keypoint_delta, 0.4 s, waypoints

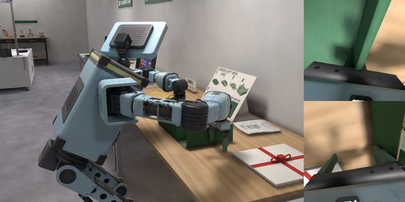R 301 566 1255, -1 100 4, -30 -4 95, 109. L 159 589 1667, 0 100 1, -33 -1 94, 9. Base. Camera 1404, 0 27 96, 100 1 0

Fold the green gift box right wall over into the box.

R500492503502500495499501504 L500509496499499501494501516 B500500500
